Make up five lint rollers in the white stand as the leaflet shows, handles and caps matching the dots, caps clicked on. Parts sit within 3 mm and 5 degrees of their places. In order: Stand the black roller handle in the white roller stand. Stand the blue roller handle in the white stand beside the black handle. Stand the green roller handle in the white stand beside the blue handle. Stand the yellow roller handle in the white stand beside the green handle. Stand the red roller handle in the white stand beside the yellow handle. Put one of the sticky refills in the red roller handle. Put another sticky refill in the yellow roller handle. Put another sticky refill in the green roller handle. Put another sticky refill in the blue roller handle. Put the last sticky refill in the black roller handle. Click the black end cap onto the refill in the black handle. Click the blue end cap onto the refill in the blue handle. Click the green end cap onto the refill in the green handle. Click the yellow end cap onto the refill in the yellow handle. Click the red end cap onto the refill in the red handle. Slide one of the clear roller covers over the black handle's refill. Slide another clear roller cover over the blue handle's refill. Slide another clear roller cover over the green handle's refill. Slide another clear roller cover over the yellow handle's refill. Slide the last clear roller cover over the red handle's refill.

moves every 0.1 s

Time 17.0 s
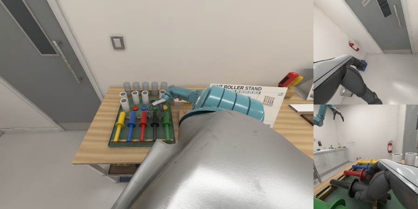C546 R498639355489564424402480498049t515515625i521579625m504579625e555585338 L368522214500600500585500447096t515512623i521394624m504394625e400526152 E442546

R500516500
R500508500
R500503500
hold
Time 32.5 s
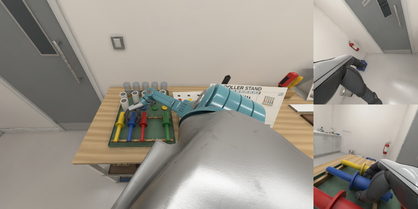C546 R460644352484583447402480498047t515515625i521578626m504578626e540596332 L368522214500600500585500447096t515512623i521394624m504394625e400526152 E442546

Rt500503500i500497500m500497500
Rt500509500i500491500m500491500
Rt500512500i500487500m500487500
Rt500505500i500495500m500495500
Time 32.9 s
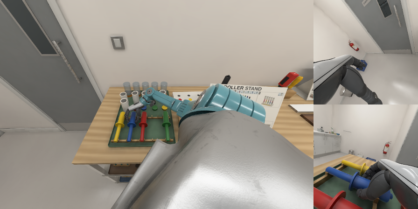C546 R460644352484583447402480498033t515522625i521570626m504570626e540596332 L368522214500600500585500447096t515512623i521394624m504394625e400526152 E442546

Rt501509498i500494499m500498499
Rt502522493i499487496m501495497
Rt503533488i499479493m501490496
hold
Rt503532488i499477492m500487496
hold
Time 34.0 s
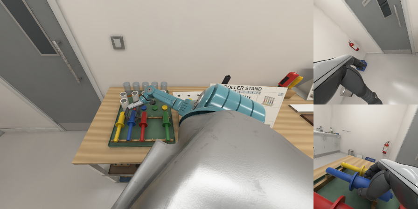C546 R461641352485583447402481499030t515525624i521569625m504569625e543595333 L368522214500600500585500447096t515512623i521394624m504394625e400526152 E442546

R514455509504504496500
R515462509503504496500
R512474507501503497500
R506487504
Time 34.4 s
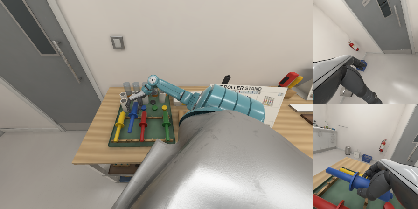C546 R466624356487587452401487503030t515525624i521569625m504569625e552588336 L368522214500600500585500447096t515512623i521394624m504394625e400526152 E442546

R502496501
R500499500500500500500
hold
hold
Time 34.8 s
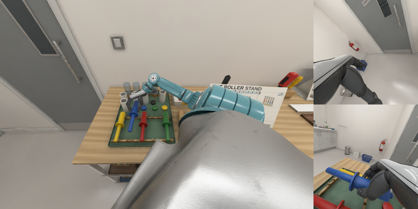C546 R467622356487587452401487504030t515525624i521569625m504569625e552588337 L368522214500600500585500447096t515512623i521394624m504394625e400526152 E442546

B501501499
B507506489
R500500500 B519515472
B531523456
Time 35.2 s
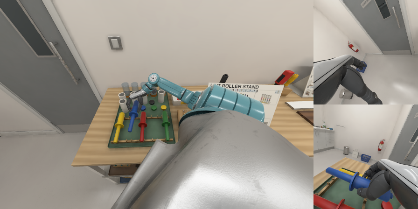C546 R466622356486587452401487504030t515525624i521569625m504569625e551588336 L368522214499600500585501447096t515512623i521394624m504394625e396526153 E442546

B537527448
B536526449
B528521460
B515511479
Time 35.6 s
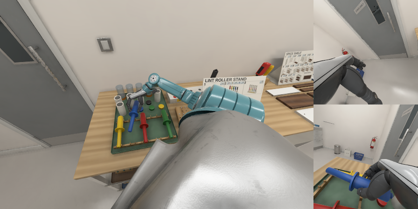C546 R467622356487587452401487504030t515525624i521569625m504569625e554587336 L368523214500600500585500447096t515512623i521394624m504394625e401526152 E442546

hold
hold
hold
hold
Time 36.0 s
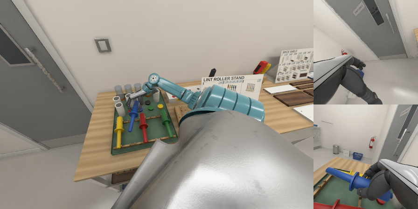C546 R467622356487587452401487504030t515525624i521569625m504569625e552588337 L368522214500600500585500447096t515512623i521394624m504394625e399526152 E442546

hold
hold
hold
R501487500
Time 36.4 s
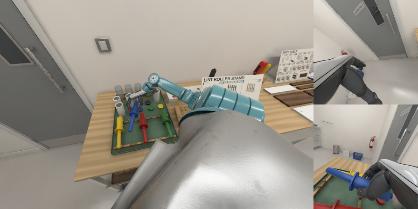C546 R467622356487587452401487504030t515525624i521569625m504569625e552587337 L368522214500600500585500447096t515512623i521394624m504394625e400526152 E442546

R500473501501501499500
R502459503503504496500
R505450505505507494500
R509446507506509491500
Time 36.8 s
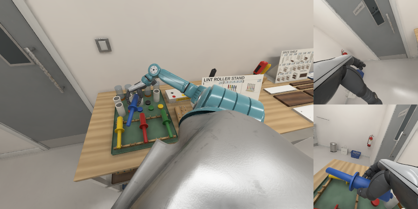C546 R468606358489590457401492509030t515525624i521569625m504569625e556580341 L368522214500600500585500447096t515512623i521394624m504394625e400526152 E442546

R512448511507511489500
R517452517508512488500
R522456522509512489500
R527463527509512489500
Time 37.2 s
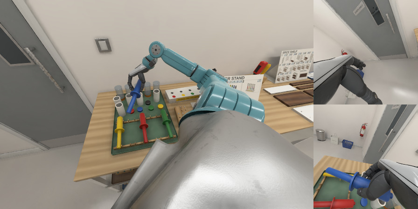C546 R475586365498595470404506526030t515525624i521569625m504569625e561563347 L368522214500600500585500447096t515512623i521394624m504394625e400526152 E442546

R531471530508512488500
R534479534508512488500
R536485536509511488500
R537492537509512488500
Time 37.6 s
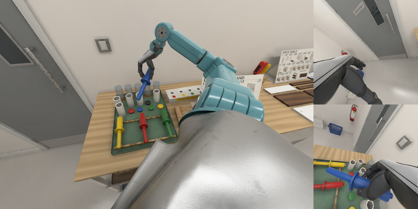C546 R490576380509598481412517544029t515525624i521569625m504569625e565553348 L368522214500600500585500447096t515512623i521394624m504394625e400526152 E442546

R538496537509512487500
R539498537509512487500
R540498536510512487500
R542499534510512488500
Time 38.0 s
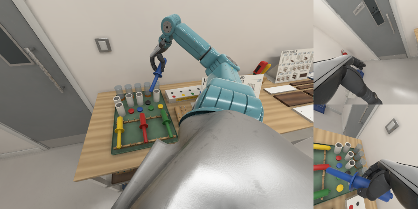C546 R507574396524597491425525562029t515525624i521569625m504569625e566551348 L368522214500600500585500447096t515512623i521394624m504394625e400526152 E442546

R543499532509511488500
R544499531509512487500
R545499530509512487500
R546499528509512487500
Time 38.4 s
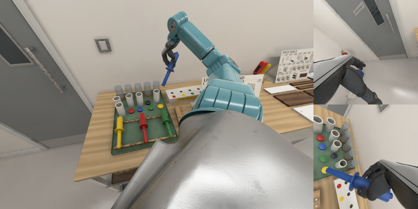C546 R526573409539592497442527577029t515525624i521569625m504569625e567552347 L368522214500600500585500447096t515512623i521394624m504394625e400526152 E442546

R547499526509512487500
R548500525509512487500
R549500523509511487500
R550500522510511487500
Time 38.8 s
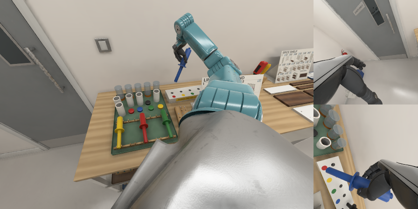C546 R547572420555584500462525589029t515525624i521569625m504569625e569554346 L368522214500600500585500447096t515512623i521394624m504394625e400526152 E442546

R551501520510512487500
R551504519509512487500
R550508519509512487500
R549514519509512487500e505502496
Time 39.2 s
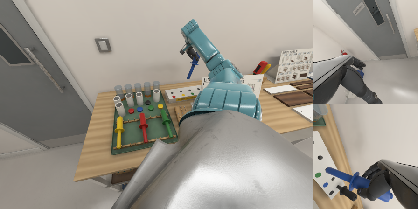C546 R568572428568573500482517597029t515525624i521569625m504569625e570556345 L368522214500600500585500447096t515512623i521394624m504394625e400526152 E442546

R548522518509512487500
R543531516509512487500
R535541514508511488500
R525548511507509490500
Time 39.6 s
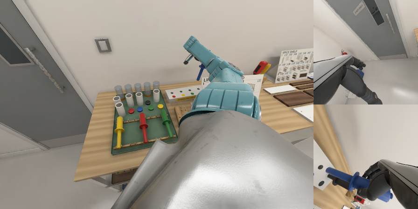C546 R586584435579560494503506600029t515525624i521569625m504569625e570556345 L368522214500600500585500447096t515512623i521394624m504394625e400526152 E442546

R518551507506506492500
R510544504504503495500
R503533502
R500518501
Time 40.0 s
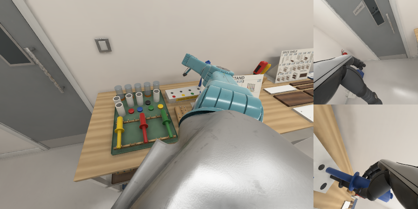C546 R592600437583555492510500600029t515525624i521569625m504569625e564561346 L368522214500600500585500447096t515512623i521394624m504394625e400526152 E442546

hold
hold
R500501500500500500500
hold
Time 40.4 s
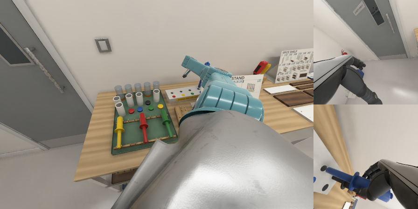C546 R592602437583555493509499600029t515525624i521569625m504569625e564562347 L368522214500600500585500447096t515512623i521394624m504394625e400526152 E442546

hold
R499506499
R499511499
R499513499
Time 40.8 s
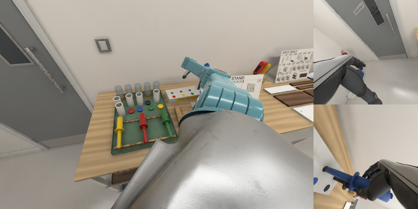C546 R592605437583555493509500600030t515525624i521569625m504569625e563563346 L368522214500600500585500447096t515512623i521394624m504394625e400526152 E442546

R500511500
R500507500
hold
hold
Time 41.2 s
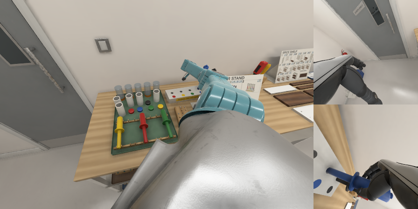C546 R591608437584555493509500600030t515525624i521569625m504569625e562565346 L368522214500600500585500447096t515512623i521394624m504394625e400526152 E442546

hold
R500508500
R500515500
R500518500
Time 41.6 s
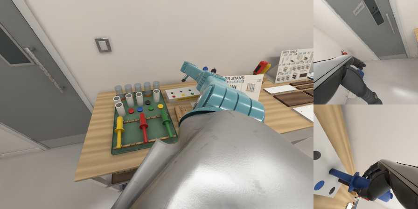C546 R591612437583555492509500600030t515525624i521569625m504569625e560567347 L368522214500600500585500447096t515512623i521394624m504394625e400526152 E442546

R500517500
R500513500
R500510500
R500505500
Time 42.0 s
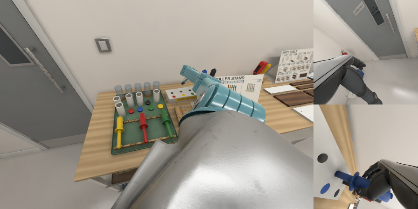C546 R592617437583555492509500600030t515525624i521569625m504569625e556569347 L368522214500600500585500447096t515512623i521394624m504394625e400526152 E442546

hold
hold
R500501500t502525493i499483495m501491497
Rt501509498i500494499m500497499
Rt500499500i500501500m500501500
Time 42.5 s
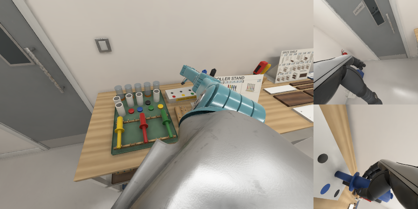C546 R591617437584554493509499600030t514524624i521569625m504569625e556569347 L368522214500600500585500447096t515512623i521394624m504394625e400526152 E442546

Rt500499500
Rt500499500i500502500m500502500
Rt500499500i500502500m500502500
Rt501495500i500506500m500506500
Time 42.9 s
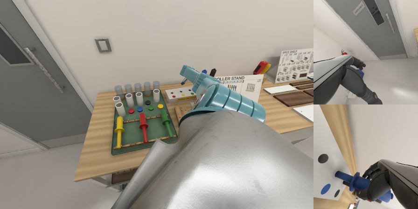C546 R591617437583555493509499600035t514522624i521572626m504572626e556569347 L368522214500600500585500447096t515512623i521394624m504394625e400526152 E442546

Rt501494500i500506500
Rt501496500i500503500m500503500
hold
hold
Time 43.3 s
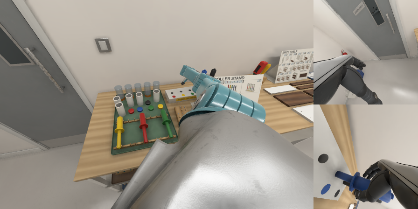C546 R591618437583555493509500600045t515517624i521577626m504577626e556569347 L368522214500600500585500447096t515512623i521394624m504394625e400526152 E442546

hold
hold
hold
hold
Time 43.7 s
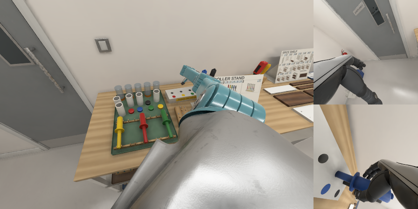C546 R591618437583555493509500600045t515517624i521576626m504577626e556569347 L368522214500600500585500447096t515512623i521394624m504394625e400526152 E442546

R490493501
R478486501499500501500
R465483498498498502500
R459484493497495503500
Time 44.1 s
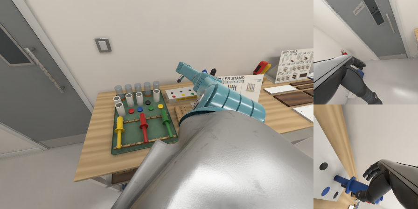C546 R581612436583556494507501600045t515517624i521576626m504577626e557569347 L368522214500600500585500447096t515512623i521394624m504394625e400526152 E442546

R462490487495492506500
R469496484492489509500
R474499483491487510500
R475500483490486510500i500501500
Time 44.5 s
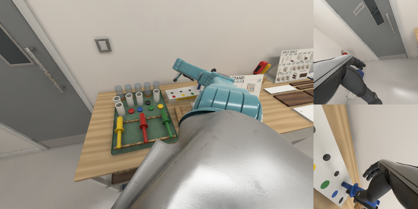C546 R568611431577564500492510599045t515517624i521576626m504577626e567566344 L368522214500600500585500447096t515512623i521394624m504394625e400526152 E442546

R476501484490486510500
R477502484491487511500
R477502483491487511500
R478502483491487510500m500501500
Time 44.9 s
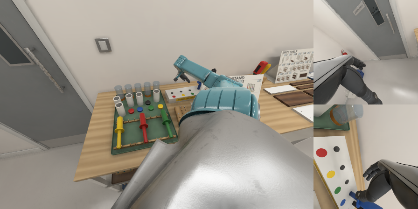C546 R557612423565576505467521592045t515517624i521577626m504577626e573567339 L368522214500600500585500447096t515512623i521394624m504394625e400526152 E442546

R478502483491487510500e509504491
R478503482491487510500
R479503481491486510500
R480503481491486510500
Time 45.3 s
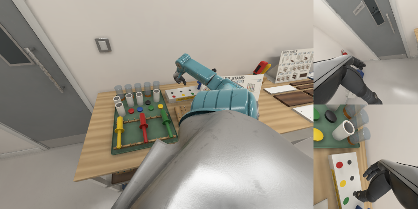C546 R547613415552585507446526580046t515517624i521577626m504577626e576570335 L368522214500600500585500447096t515512623i521394624m504394625e400526152 E442546

R481503481491487510500
R482503480491487510500
R482503479491487510500
R483503478491487510500t500499500
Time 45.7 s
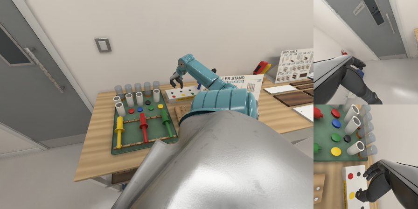C546 R540614408540592505430527566046t515517624i521577626m504577626e577573332 L368522214500600500585500447096t515512623i521394624m504394625e400526152 E442546

R484503478491487510500
R485503477491487510500
R485503477491486511500
R487503476491486511500i500501500m500501500
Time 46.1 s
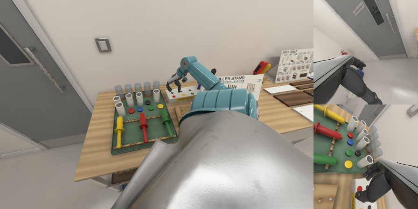C546 R532616396523597498413521544046t515516624i521577626m504577626e578577329 L368522214500600500585500447096t515512623i521394624m504394625e400526152 E442546

R488503476490487510500
R488503475490487510500
R489503475491487510500
R490504475491487510500
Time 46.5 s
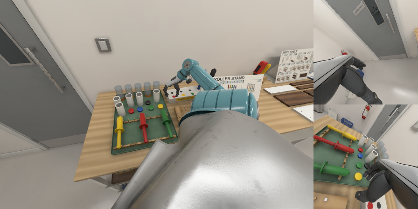C546 R526617385510599489404513524047t515516624i521578626m504578626e578580327 L368522214500600500585500447096t515512623i521394624m504394625e400526152 E442546

R491504475491486510500
R491504474491486510500
R491505474491487510500
R491506475491487509500t500499500
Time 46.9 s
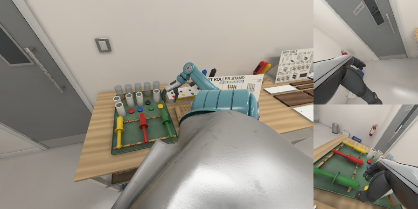C546 R523619375500598479400502506047t515516624i521578626m504578626e577583325 L368522214500600500585500447096t515512623i521394624m504394625e400526152 E442546

R491507475491487510500
R491509475491487510500
R491513473491487510500
R491517473492487509500
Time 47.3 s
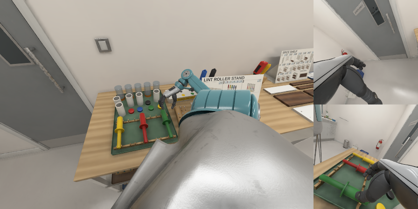C546 R518623363492593465402487487048t515515624i521578626m504578626e574587323 L368522214500600500585500447096t515512623i521394624m504394625e400526152 E442546

R493521480494491506500
R495522489497496503500
R498514495
hold
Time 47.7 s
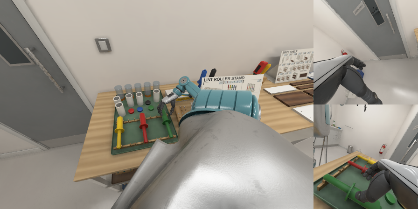C546 R516631357490591459404480479048t515515624i521578626m504578626e572591321 L368522214500600500585500447096t515512623i521394624m504394625e400526152 E442546

hold
hold
hold
R501509501
R501518501
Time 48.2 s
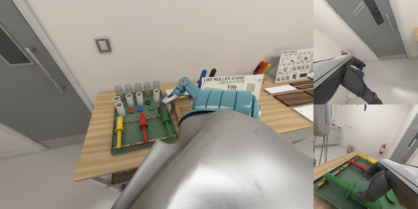C546 R516633357490591459404480480048t515515624i521578626m504578626e571591321 L368522214500600500585500447096t515512623i521394624m504394625e400526152 E442546

R500525501500499500500
R500527501
R500523500
R500516500
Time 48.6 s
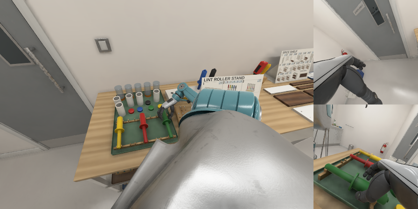C546 R516643358490591459404480479048t515515624i521578626m504578626e568593321 L368522214500600500585500447096t515512623i521394624m504394625e400526152 E442546

R500508500
hold
hold
Rt500503500i500497500m500496500
Rt500509500i500491500m500491500
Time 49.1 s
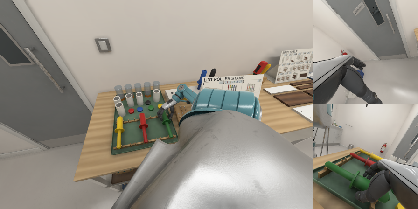C546 R516644358490591459404480479048t515515624i521578626m504578626e568594321 L368522214500600500585500447096t515512623i521394624m504394625e400526152 E442546

Rt500512500i500487500m500487500
Rt500511500i500494500m500494500
Rt500499500
R501501500t501511497i500491497m501495497
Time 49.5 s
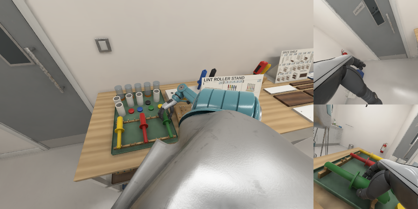C546 R516644358490591459404480479034t515522625i521571626m504570626e568594321 L368522214500600500585500447096t515512623i521394624m504394625e400526152 E442546

Rt502524492i499482494m501491496
Rt503533488i499476492m501487495
hold
Rm500487496
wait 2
R500487500
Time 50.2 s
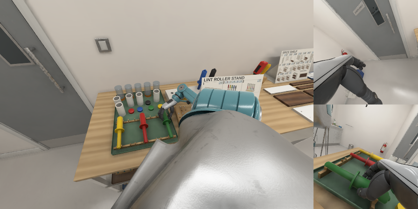C546 R516644358490591459404480479030t515524624i521569625m504569626e568594321 L368522214500600500585500447096t515512623i521394624m504394625e400526152 E442546

R500473500501501499500
R500459501506504497500
R500453501510507495500
R501453501512509494500
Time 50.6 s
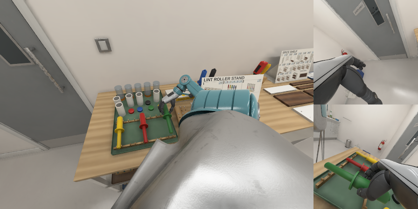C546 R516627358493595470402488484030t515524624i521569625m504569626e574591319 L368522214500600500585500447096t515512623i521394624m504394625e400526152 E442546

R501457503513510493500
R501460505514510493500
R502460507514510493500
R503461510514510493500
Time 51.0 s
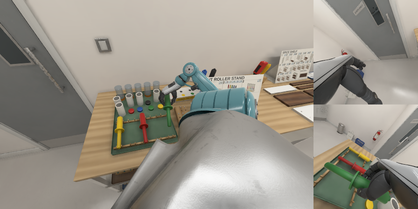C546 R517611361499599488400499496030t515524624i521569625m504569626e581586316 L368522214500600500585500447096t515512623i521394624m504394625e400526152 E442546

R504463514514510492500
R505468519514510492500
R507472524514510493500
R509478529514510493500
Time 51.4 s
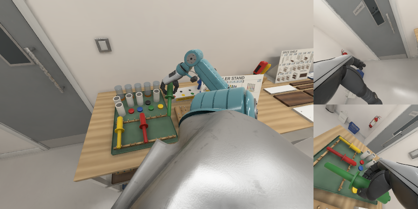C546 R521596371511599511402510514030t515524624i521569625m504569626e583581321 L368522214500600500585500447096t515512623i521394624m504394625e400526152 E442546

R510486533515511492500
R511494536515511492500e503489507
R512500536515510493500
R514502536514510493500
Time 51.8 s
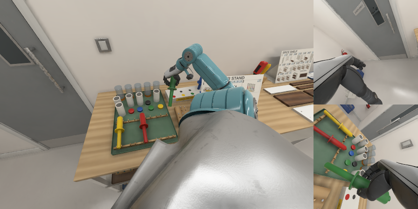C546 R525593385523593527406515530030t515524624i521569625m504569626e583576324 L368522214500600500585500447096t515512623i521394624m504394625e400526152 E442546

R516503535515510492500
R518504534515510492500
R520504533515510492500
R523504531515510492500
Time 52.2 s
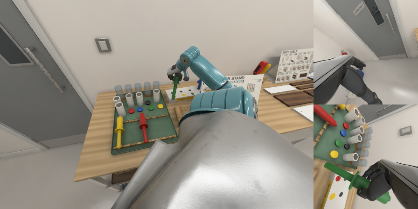C546 R534594402540581542415517549030t515524624i521569625m504569626e583575325 L368522214500600500585500447096t515512623i521394624m504394625e400526152 E442546

R525504530515510492500
R527505528515510492500
R529505526515510492500
R531505524514510492500
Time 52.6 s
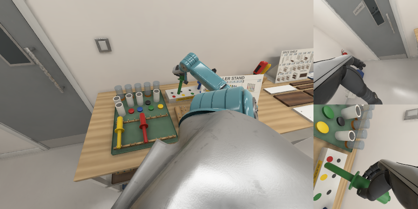C546 R547595414556566551425513565030t515524624i521569625m504569626e583577323 L368522214500600500585500447096t515512623i521394624m504394625e400526152 E442546

R532505523514510492500e501504495
R532506523515510492500
R533508523515510492500
R535510523514510492500
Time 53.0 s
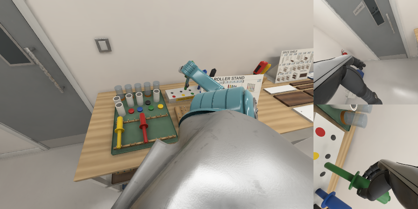C546 R561596425570547554437506577030t515524624i521569625m504569626e583579322 L368522214500600500585500447096t515512623i521394624m504394625e400526152 E442546

R536513523513509493500
R528517518509506495500
R518519511
R508513505501501499500
